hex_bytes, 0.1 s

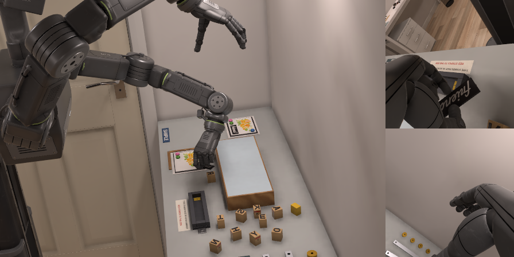R 4 514 1368, 0 100 0, 100 0 7, 81, tips 13 -10 103, 18 89 104, 3 90 105, -11 90 102, -24 88 86. L -75 1035 1706, 0 100 0, 59 0 81, 10, tips 14 -23 91, 15 -53 92, 6 -38 54, -9 -35 49, -18 -34 44. Base. Camera 1114, -5 46 88, 99 11 0

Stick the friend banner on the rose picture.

80080080080080080000080080080080080080080080080080080080080080080089A82E8117FF7F78D9FFF800800800800800800800800800800800800800800800800800800
